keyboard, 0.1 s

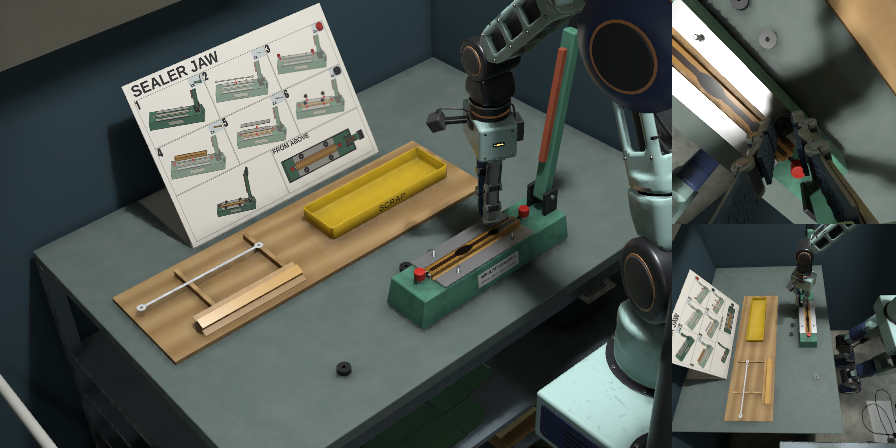R 167 1056 1379, 0 100 1, -18 -1 98, 19. Base. Camera 1151, -5 61 79, 100 8 0

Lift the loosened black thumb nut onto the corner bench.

> r2 x10
